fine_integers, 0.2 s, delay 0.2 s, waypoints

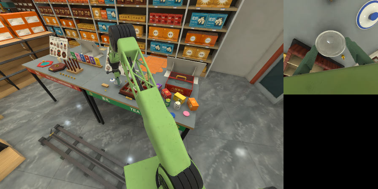R 988 166 53, 0 0 -100, 99 15 0, 85. Base. Head -16 43. Camera 19 172 746, 70 -20 -69, -28 -96 0
98799,16619,5347,20497,23790,-26,8463,0,0,0,-2797,7574

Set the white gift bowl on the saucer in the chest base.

98795,16619,6793,20391,23844,44,8089,-8,-6,5,-2799,7575
